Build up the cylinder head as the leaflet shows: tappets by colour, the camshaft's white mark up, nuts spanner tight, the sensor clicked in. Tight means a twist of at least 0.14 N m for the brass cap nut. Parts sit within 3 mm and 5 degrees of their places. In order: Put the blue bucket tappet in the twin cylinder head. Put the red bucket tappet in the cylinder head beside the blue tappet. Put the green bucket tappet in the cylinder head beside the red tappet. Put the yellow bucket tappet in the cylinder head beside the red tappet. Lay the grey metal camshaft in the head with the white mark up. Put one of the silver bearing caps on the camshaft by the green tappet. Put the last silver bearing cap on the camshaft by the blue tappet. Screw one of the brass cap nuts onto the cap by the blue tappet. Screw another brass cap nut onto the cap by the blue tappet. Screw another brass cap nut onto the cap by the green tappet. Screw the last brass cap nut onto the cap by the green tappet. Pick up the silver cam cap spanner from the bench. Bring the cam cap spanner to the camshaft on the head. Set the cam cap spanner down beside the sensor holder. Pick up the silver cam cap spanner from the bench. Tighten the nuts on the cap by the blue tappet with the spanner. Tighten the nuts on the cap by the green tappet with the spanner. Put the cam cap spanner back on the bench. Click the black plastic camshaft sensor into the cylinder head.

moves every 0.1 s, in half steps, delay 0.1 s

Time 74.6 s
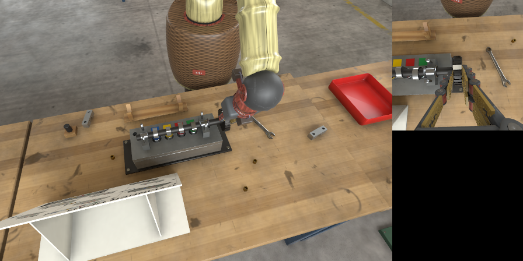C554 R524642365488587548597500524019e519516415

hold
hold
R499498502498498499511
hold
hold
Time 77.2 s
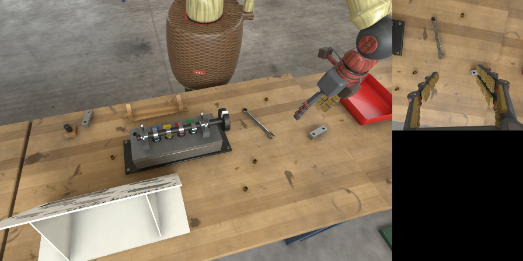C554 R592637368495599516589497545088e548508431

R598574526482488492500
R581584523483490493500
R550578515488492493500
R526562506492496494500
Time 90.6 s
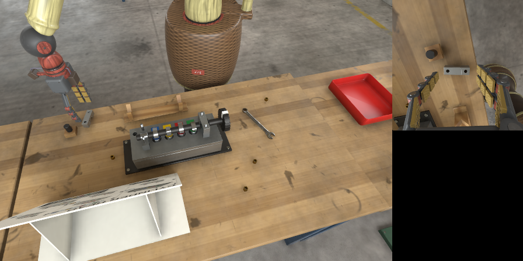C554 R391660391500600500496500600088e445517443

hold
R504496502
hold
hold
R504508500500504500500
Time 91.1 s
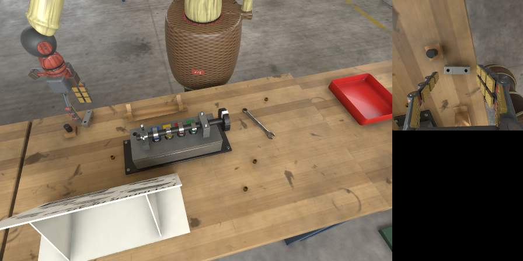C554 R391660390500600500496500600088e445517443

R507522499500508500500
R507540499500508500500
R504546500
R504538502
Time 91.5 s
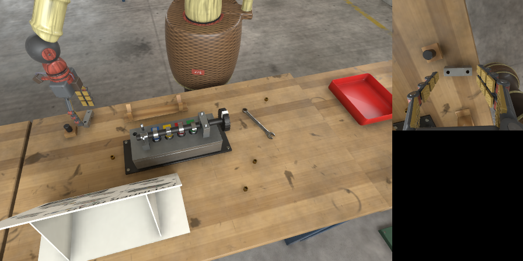C554 R392666390500600500501500600088e444519441

R503520503
R502504501
hold
hold
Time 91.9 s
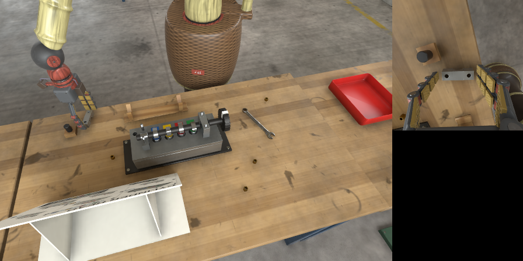C554 R392671390500600500501500600088e442523439

R502496501500502500470
hold
hold
hold
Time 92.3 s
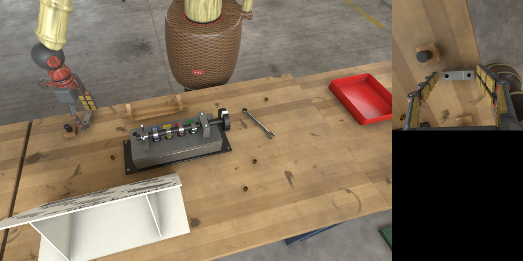C554 R392671390500600500502500600085e442523439

hold
hold
hold
hold
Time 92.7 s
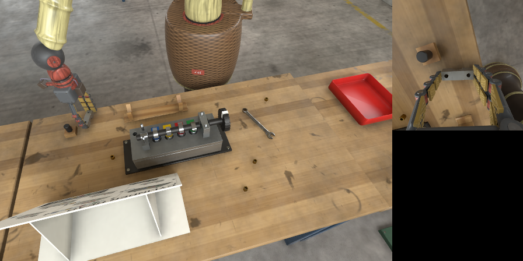C554 R392671390500600500502500600071e442523439

hold
hold
R501482503
R504464502
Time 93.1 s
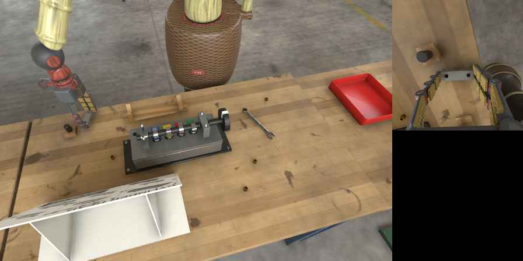C554 R392671390501600500502500600071e442523439

R507430499499496502500
R518406494500494500500
R538390481500492500500
R560394471501492498500
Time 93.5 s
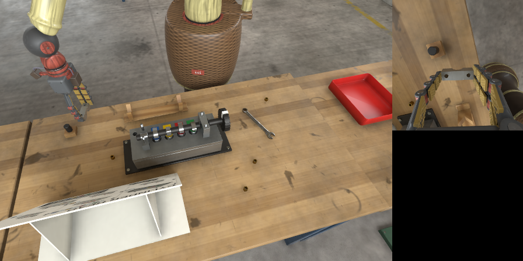C554 R394657389500600500499500600071e447515442

R578404459500490500500
R590416451501490498500
R599430446501488498500
R604440444501488498500
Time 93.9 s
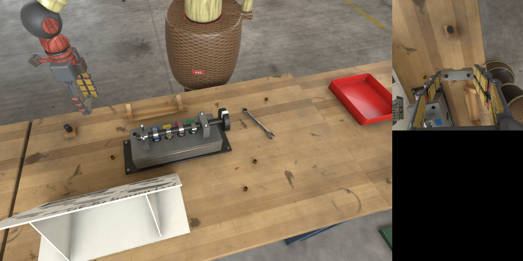C554 R410639380500600500492500600071e459504444

R606450443501488498500
R609454441500488500500
R612464440498488499500
R612472439498490499500
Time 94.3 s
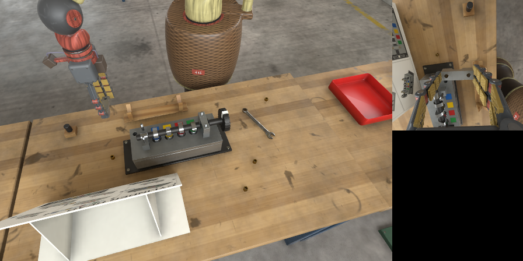C554 R434629367499600500483500599071e475497442

R609486441499490497500
R600500447501492498500
R578518459499492497500
R553530472
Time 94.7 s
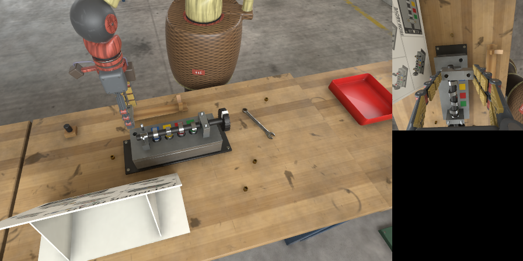C554 R452628357499600501478499597071e482498438

R527530487499496497500
R510524498
R502514501
R499506502
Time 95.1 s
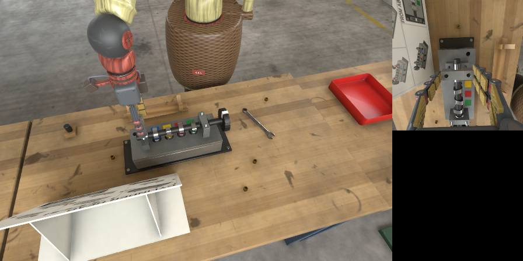C554 R457634354500600501475500597071e484501434

R501500503
R501498503
hold
hold
hold
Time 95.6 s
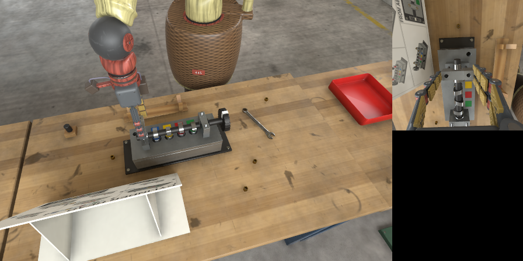C554 R457635354500600500475500597071e483501433

hold
R498496504
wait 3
R502500501
R503502499
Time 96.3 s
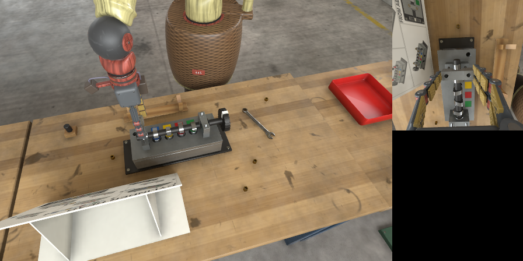C554 R457635354500600500475500597071e483501433

R503504499499500502500
R502502501
R501504503
R499504502
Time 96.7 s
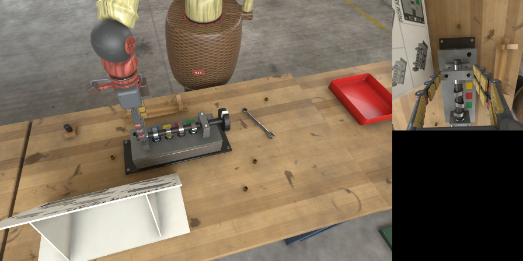C554 R457636353500600500475500597071e484502432

R499506502
R499506502
hold
hold
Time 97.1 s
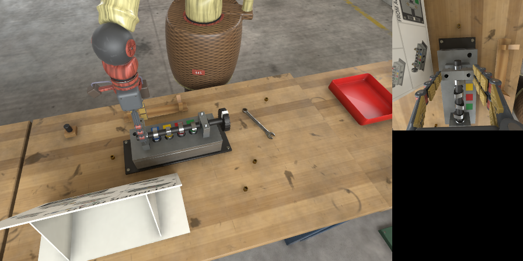C554 R457638353500600500475500597071e483503432

hold
R500502504
R501508503
R501514503
R502518501
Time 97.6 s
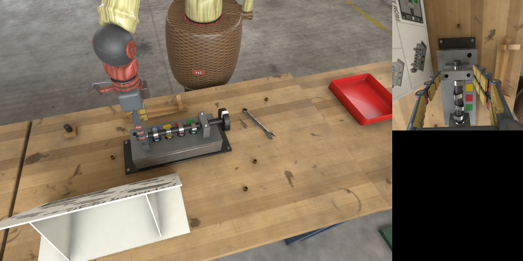C554 R457639354500600500475500597071e483503431

R501520503
R499518502
R499512502
R499506502
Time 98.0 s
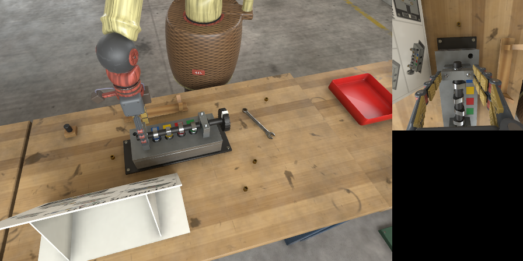C554 R457644354500600500475500597071e483506429

hold
R501498503
hold
hold
R501498503500500500510
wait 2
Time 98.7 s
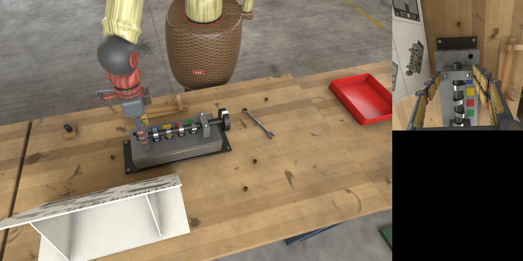C554 R457645354500600500475500597071e482506429

hold
hold
hold
hold
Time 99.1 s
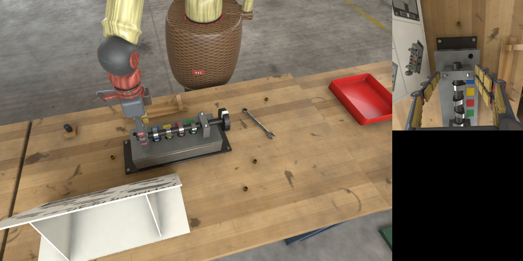C554 R457645354500600500475500597081e482506429

hold
R499482502
R499466502498500499460
R497440501498500499460
R490428502500498500460
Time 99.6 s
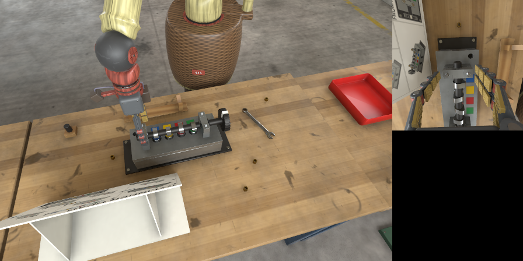C554 R457641354500600500475500597081e483505430

R465438496500496500500
R436466493502494501460
R408506487503492499460
R393538486501488498460
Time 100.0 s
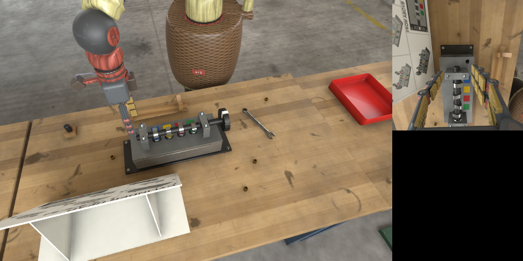C554 R448631352499600500472500596061e481501434

R399570488500486500500
R415584491499486502500
R441596497499488502500
R460598496497490501500
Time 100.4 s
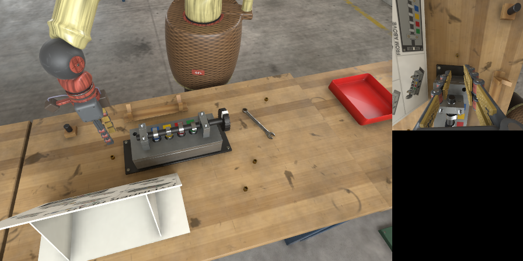C554 R429646349501600501463499593026e469513426

R480582500497492503500
R494560500498494504500
R502534501
R504520502
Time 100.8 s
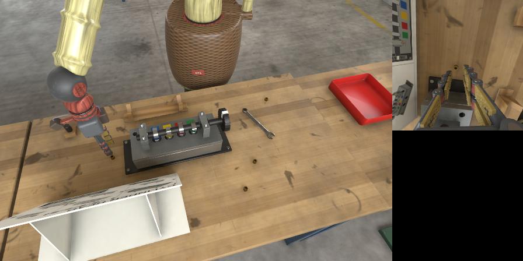C554 R425662349500600501459500591026e463524421

hold
R501500503
hold
hold
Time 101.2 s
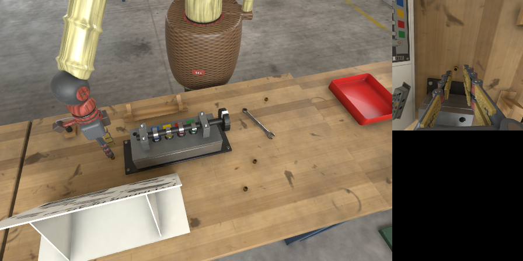C554 R425664349500600500459500591026e463526420

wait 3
R506496502
hold
hold
R502496501
hold
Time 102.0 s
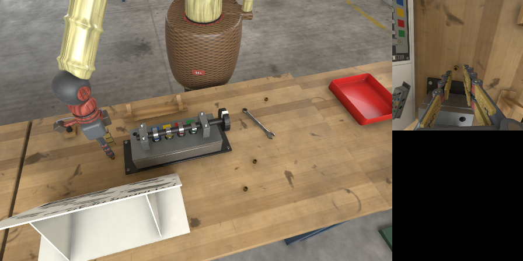C554 R425664349500600500459500591026e463526420

hold
R502500501498512499500
R503502499498526499500
R502510496500546500500
R500518494500558500500
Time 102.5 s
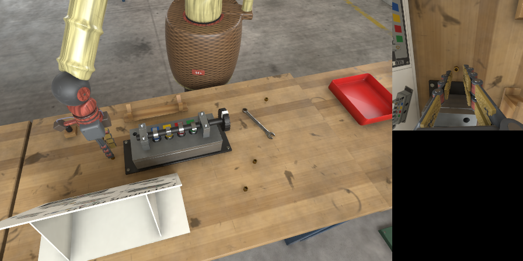C554 R425664348500600500470500595026e463526420

R502530494500546500500
R502534496500522500500
R504528502500506500500
R501514503498502499474
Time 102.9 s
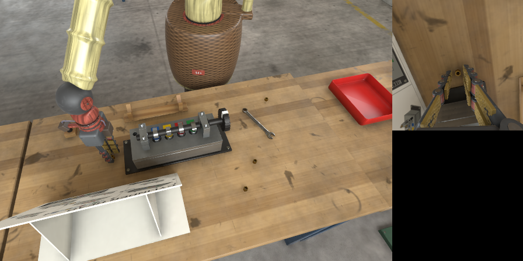C554 R425671347500600501496499600026e462531417

hold
hold
hold
hold
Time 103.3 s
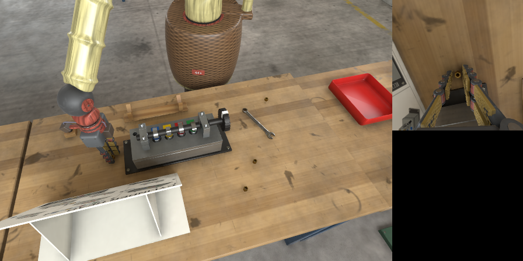C554 R425672347501600500496500600020e461532417

hold
hold
hold
hold
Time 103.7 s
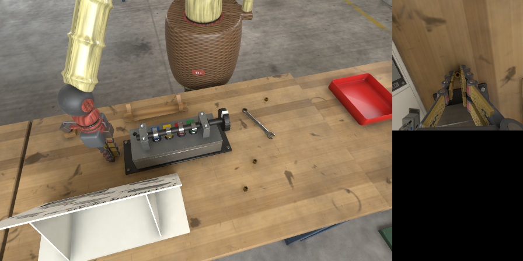C554 R425672347501600500496500600012e461532417

hold
R504484502499498502500
R504466502499496502500
R507430503500488500500
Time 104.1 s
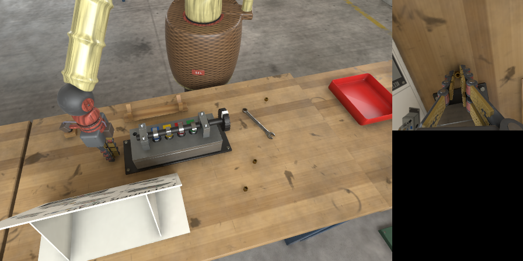C554 R425671347500600499495501600011e462532417

R512402507502480501500
R526380511502470501500
R544378519502464501500
R565384525501460498500
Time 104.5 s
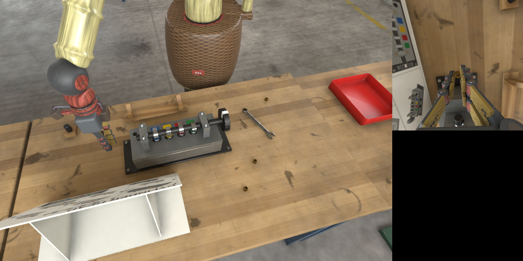C554 R430649349499600499476500597011e468516425

R579396533501460498500
R592418539503462499500
R596440540503464499500
R586476534503472499500
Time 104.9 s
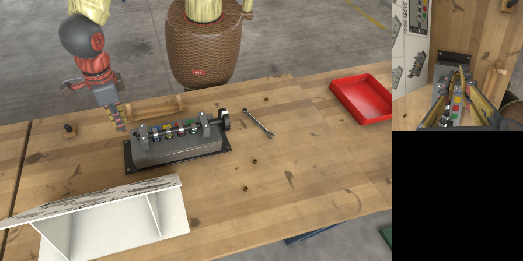C554 R444633355499600499454500589011e477504433

R565504525501480498500
R537524515501488498500
R515524506501492498500
R502516505
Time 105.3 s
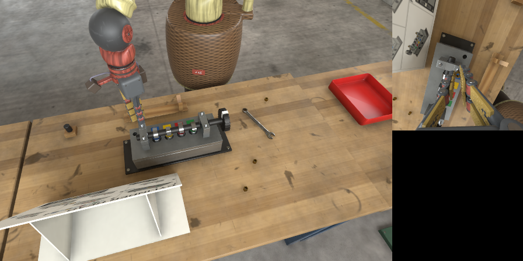C554 R456635359500600500443500582011e483499437

R500508504
hold
Re496496488
hold
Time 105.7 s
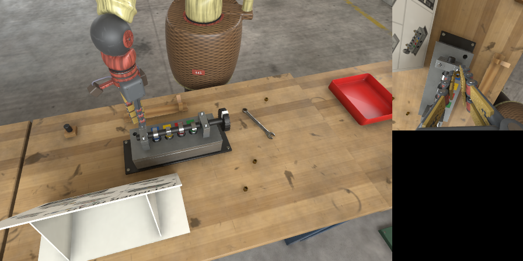C554 R456637359500600500442500582011e483500436

hold
hold
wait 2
R498496504
hold
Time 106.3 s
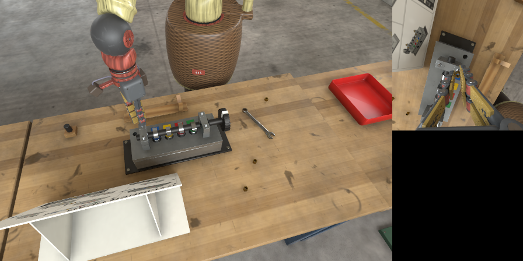C554 R456637360500600500442500582011e483499436

hold
hold
R500500500
R498504499
R499504502
